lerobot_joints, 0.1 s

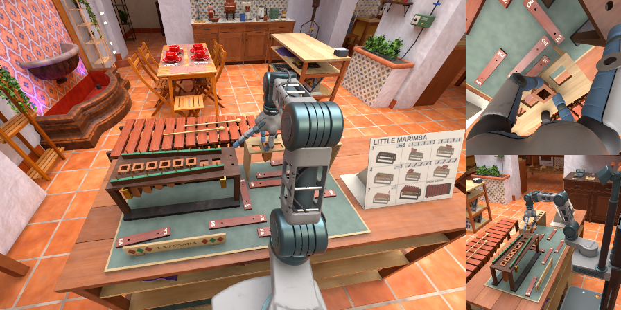R joints 13 -8 14 89 0 77 -5, 607 -68 211, 0 0 -100, 100 0 0, 33, tips 0 -12 157, 126 0 136, 0 40 158, -126 0 136. Torso joints 586. Base. Head -8 43. Camera 22 152 724, 73 -10 -68, -14 -99 0
{"j1.pos": 12.5, "j2.pos": -7.9, "j3.pos": 14.0, "j4.pos": 89.3, "j5.pos": 0.2, "j6.pos": 76.6, "j7.pos": -4.9, "grip.pos": 21, "thumb_x.pos": 0.0, "thumb_y.pos": -12.3, "thumb_z.pos": 157.2, "index_x.pos": 126.1, "index_y.pos": 0.0, "index_z.pos": 135.7, "middle_x.pos": 0.0, "middle_y.pos": 39.9, "middle_z.pos": 158.1, "ring_x.pos": -126.1, "ring_y.pos": 0.0, "ring_z.pos": 135.7, "t1.pos": 586.0, "forward.pos": 0.0, "left.pos": 0.0, "turn_left.pos": 0.0, "pan.pos": -7.9, "tilt.pos": 42.9}

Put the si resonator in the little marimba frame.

{"j1.pos": 12.5, "j2.pos": -7.8, "j3.pos": 13.9, "j4.pos": 88.2, "j5.pos": 0.2, "j6.pos": 77.8, "j7.pos": -5.0, "grip.pos": 12, "thumb_x.pos": 0.0, "thumb_y.pos": -6.1, "thumb_z.pos": 154.2, "index_x.pos": 126.2, "index_y.pos": 0.0, "index_z.pos": 135.7, "middle_x.pos": 0.0, "middle_y.pos": 29.1, "middle_z.pos": 154.5, "ring_x.pos": -126.2, "ring_y.pos": 0.0, "ring_z.pos": 135.7, "t1.pos": 586.1, "forward.pos": 0.1, "left.pos": 0.0, "turn_left.pos": 0.0, "pan.pos": -8.0, "tilt.pos": 42.9}
